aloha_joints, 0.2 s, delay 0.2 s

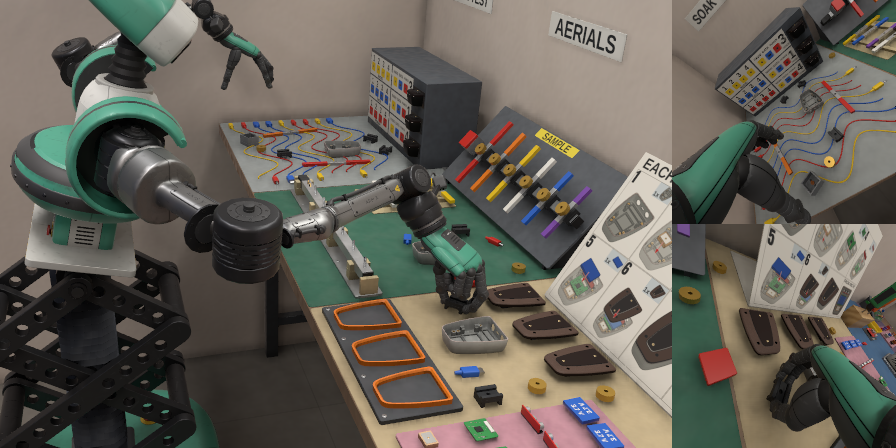R joints 90 66 -78 99 48 -83 81, 598 -390 17, 0 1 -100, 69 -73 -1, 26, tips 15 27 124, 24 69 125, 6 68 125, -10 40 63, -21 39 57. L joints 110 113 -73 115 96 -75 2, 398 502 173, 0 0 -100, -100 0 0, 96, tips 15 12 123, 21 -106 124, 4 -106 125, -13 -107 122, -28 -104 102. Torso joints 156. Base. Camera 64 -1384 670, 27 86 -42, 96 -28 4
[1.917, 1.977, -1.266, 2.001, 1.677, -1.303, 0.043, 1.00, 0.015, 0.012, 0.123, 0.021, -0.106, 0.124, 0.004, -0.106, 0.125, -0.013, -0.107, 0.122, -0.028, -0.104, 0.102, 1.572, 1.149, -1.360, 1.722, 0.842, -1.456, 1.413, 0.27, 0.015, 0.027, 0.124, 0.024, 0.069, 0.125, 0.006, 0.068, 0.125, -0.010, 0.040, 0.063, -0.021, 0.039, 0.057, 0.156, 0.000, 0.000, 0.000]

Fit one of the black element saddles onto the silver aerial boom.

[1.917, 1.978, -1.267, 2.001, 1.678, -1.303, 0.042, 1.00, 0.015, 0.012, 0.123, 0.021, -0.106, 0.124, 0.004, -0.106, 0.125, -0.013, -0.107, 0.122, -0.028, -0.104, 0.102, 1.614, 1.181, -1.313, 1.798, 0.890, -1.506, 1.340, 0.12, 0.018, 0.055, 0.114, 0.023, 0.056, 0.121, 0.005, 0.055, 0.119, -0.010, 0.040, 0.058, -0.020, 0.039, 0.054, 0.156, 0.000, 0.000, 0.000]
